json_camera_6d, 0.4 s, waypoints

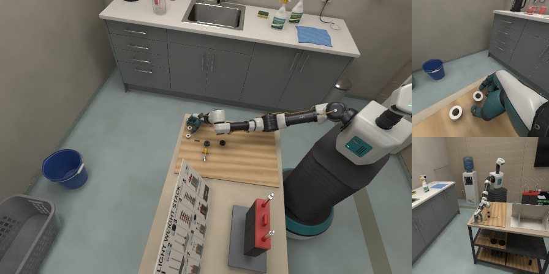R -94 -55 1309, -53 68 50, -47 -73 50, 28, tips 15 17 124, 15 77 125, 6 44 74, -10 40 66, -21 39 59. Base. Camera 1048, 7 -59 -80
{"arm": {"position": [-0.094, -0.055, 1.309], "rotation": [-0.709, -0.029, -0.704, -0.467, -0.729, 0.501], "gripper": 0.028, "thumb": [0.015, 0.017, 0.124], "index": [0.015, 0.077, 0.125], "middle": [0.006, 0.044, 0.074], "ring": [-0.010, 0.040, 0.066], "little": [-0.021, 0.039, 0.059]}, "base": [0.000, 0.000, 0.000]}

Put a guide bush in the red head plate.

{"arm": {"position": [-0.094, -0.054, 1.309], "rotation": [-0.709, -0.029, -0.705, -0.467, -0.729, 0.500], "gripper": 0.020, "thumb": [0.015, 0.023, 0.124], "index": [0.015, 0.072, 0.125], "middle": [0.006, 0.044, 0.074], "ring": [-0.010, 0.040, 0.067], "little": [-0.021, 0.040, 0.060]}, "base": [0.000, 0.000, 0.000]}
